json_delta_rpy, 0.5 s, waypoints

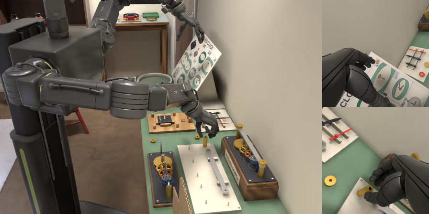R 527 119 60, 0 0 -100, 91 42 0, 19, tips 13 24 105, 19 56 105, 5 55 105, -8 34 55, -18 33 50. L 380 424 313, 0 0 -100, -100 0 0, 81, tips 13 10 103, 18 -89 104, 3 -90 105, -11 -90 102, -24 -88 86. Base. Camera 674 -824 694, -28 83 -48, 95 32 0

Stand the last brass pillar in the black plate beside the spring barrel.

{"right": {"position": {"x": -0.8, "y": -0.3, "z": -10.8}, "rotation": {"roll": -0.2, "pitch": 0.5, "yaw": -0.4}, "grip": 0.10, "thumb": {"thumb_x": 0.4, "thumb_y": 7.8, "thumb_z": -1.9}, "index": {"index_x": 0.0, "index_y": -4.7, "index_z": -0.9}, "middle": {"middle_x": 0.0, "middle_y": -5.2, "middle_z": -0.8}, "ring": {"ring_x": 0.0, "ring_y": 0.0, "ring_z": -1.0}, "little": {"little_x": 0.4, "little_y": 0.1, "little_z": -1.1}}, "left": {"position": {"x": 0.2, "y": -0.5, "z": 0.0}, "rotation": {"roll": 0.1, "pitch": -0.1, "yaw": 0.0}}, "base": {"forward": 0.0, "left": -0.2, "turn_left": 0.0}}
